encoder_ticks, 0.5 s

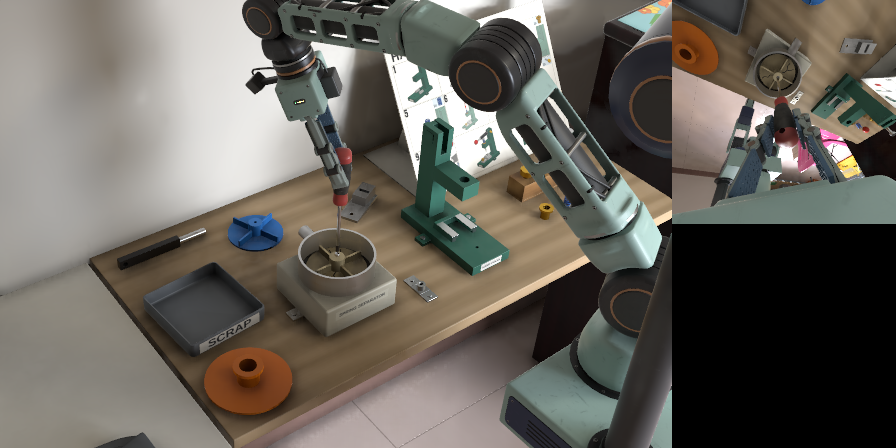R joints -27 38 -11 63 -2 99 152, 513 143 1053, -27 -25 -93, 70 -71 -1, 32. Torso joints 310. Base. Camera -466 935 1949, 61 -49 -63, -61 -79 3
1738,2483,1918,2770,2022,3169,3777,32,310,0,0,2048

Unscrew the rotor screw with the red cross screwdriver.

1734,2514,1785,2742,2196,3212,4016,1,310,0,0,2048
